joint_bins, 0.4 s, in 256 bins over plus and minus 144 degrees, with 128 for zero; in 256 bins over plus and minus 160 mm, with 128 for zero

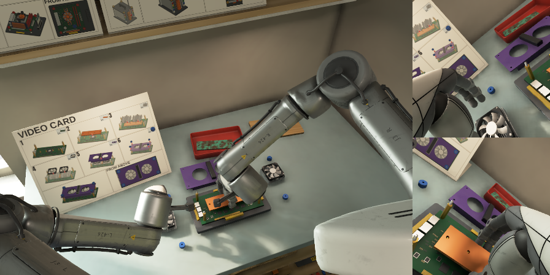R joints 105 23 -116 102 -125 57 -62, 565 7 865, 0 -2 -100, 100 1 0, 39, tips 14 23 134, 26 78 135, 7 78 135, -12 47 60. L joints 89 65 -124 129 18 -54 116, 566 214 886, 0 0 -100, -100 4 0, 73, tips 11 -7 134, 26 -95 136, 7 -95 135, -11 -43 71. Torso joints 729. Base. Camera 33 223 1734, 67 -19 -72, -31 -95 -3

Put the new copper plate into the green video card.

127 128 128 128 127 128 128 60 128 118 131 128 132 129 129 132 129 128 128 128 128 128 128 128 128 128 128 179 128 128 128 128 128 128 128 128 128 128 128 128 128 128 128 128
